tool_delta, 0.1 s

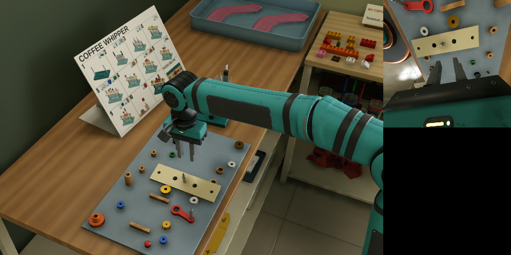R -9 877 866, 5 100 -2, -91 5 41, 28. Camera 980, 0 67 75, 100 -1 0

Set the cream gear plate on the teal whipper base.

R520498494500496502500
